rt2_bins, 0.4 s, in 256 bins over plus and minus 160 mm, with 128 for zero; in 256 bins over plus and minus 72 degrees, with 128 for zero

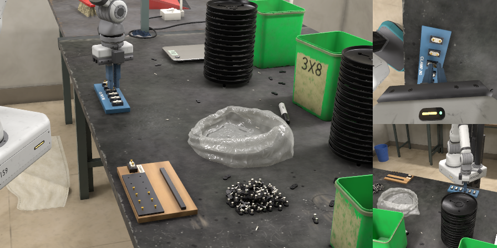R 254 400 805, 0 0 -100, 63 77 0, 9. Camera 919 -1003 1385, -27 87 -42, 95 31 3

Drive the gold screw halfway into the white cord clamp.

0 128 128 128 128 128 218 232
